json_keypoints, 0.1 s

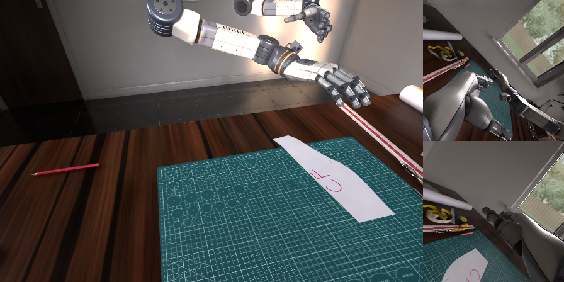R 583 -195 173, 58 -13 -80, 78 -21 59, 10, tips 69 88 87, 29 110 120, 6 117 127, -18 110 121, -42 93 104. L 416 56 295, -30 -95 -11, -95 29 7, 96, tips 15 12 123, 21 -106 124, 4 -106 125, -13 -107 122, -28 -104 102. Camera 621 -765 447, -46 66 -59, 84 55 -3
{"right": {"points": [513.0, -179.7, 269.2, 570.8, -191.8, 163.7, 594.5, -198.3, 181.8], "thumb": [68.9, 87.8, 87.1], "index": [29.2, 109.6, 120.0], "middle": [5.6, 116.9, 127.0], "ring": [-18.4, 109.5, 121.2], "little": [-41.6, 93.5, 104.5]}, "left": {"points": [452.1, 169.4, 308.0, 360.8, 72.7, 298.9, 471.4, 38.7, 290.3], "thumb": [15.0, 12.0, 123.1], "index": [21.1, -105.6, 124.2], "middle": [4.0, -106.2, 125.3], "ring": [-12.6, -106.9, 121.5], "little": [-28.2, -104.4, 102.2]}}

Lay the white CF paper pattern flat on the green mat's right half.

{"right": {"points": [513.0, -179.7, 263.2, 570.7, -191.7, 157.6, 594.6, -198.3, 175.9], "thumb": [68.9, 87.1, 86.7], "index": [29.1, 109.4, 120.0], "middle": [5.6, 117.0, 127.3], "ring": [-18.4, 109.7, 121.5], "little": [-41.7, 93.5, 104.4]}, "left": {"points": [452.1, 169.4, 302.0, 360.8, 72.7, 292.9, 471.4, 38.7, 284.3]}}
